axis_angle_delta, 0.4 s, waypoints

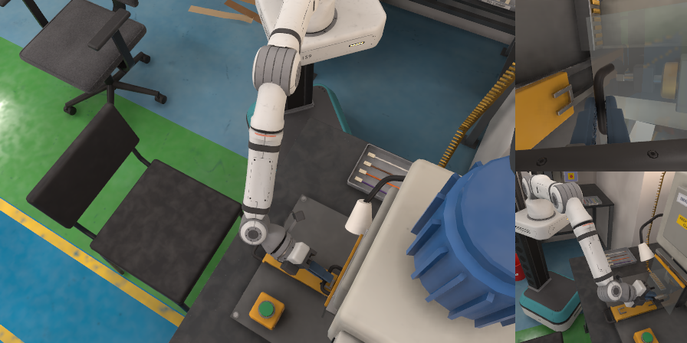R 796 -182 101, 63 63 -46, 33 32 89, 10. Camera 1015 -321 1219, -44 4 -90, 25 97 -8

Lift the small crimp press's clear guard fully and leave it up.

position: -3.1 -3.1 1.8; rotation: -0.68 0.73 -0.03 7.1; gripper: 0.0
